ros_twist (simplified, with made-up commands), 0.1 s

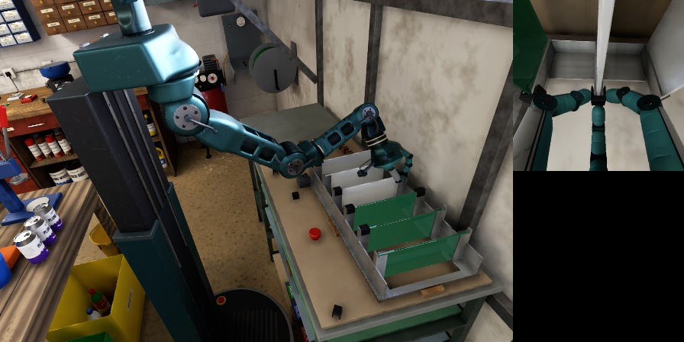R 678 149 138, 58 15 -80, 16 94 30, 18, tips 0 -19 151, 16 9 151, -11 7 149. Base. Camera 307 -666 766, -10 82 -57, 99 3 -14

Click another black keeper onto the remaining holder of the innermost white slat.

twist: {linear: {x: 0.003, y: 0.000, z: 0.019}, angular: {x: 0.00, y: 0.00, z: 0.00}}
gripper: {position: 0.021}
thumb: {thumb_x: 0.000, thumb_y: 0.000, thumb_z: 0.000}
index: {index_x: 0.007, index_y: 0.014, index_z: 0.001}
middle: {middle_x: -0.019, middle_y: 0.010, middle_z: -0.001}
cmd_vel: {linear: {x: 0.000, y: 0.000}, angular: {z: 0.00}}
